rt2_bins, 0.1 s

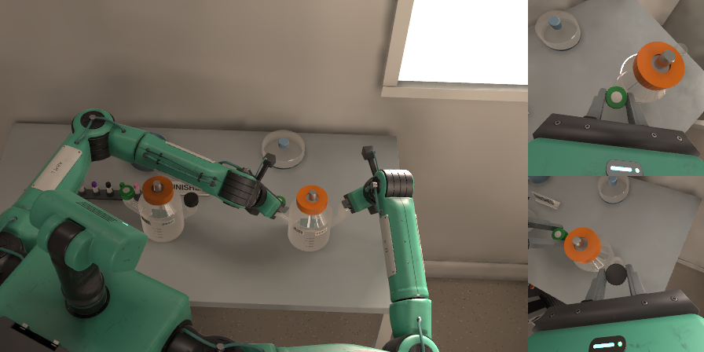R 678 -285 194, 28 47 -84, 86 -51 0, 35. L 623 -107 133, 57 -22 -79, -36 -93 0, 35. Base. Camera -417 -600 1641, 56 29 -77, 47 -88 1

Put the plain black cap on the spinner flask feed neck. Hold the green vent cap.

0 131 132 124 128 128 128 255 128 128 128 128 128 128 180 128 128 128
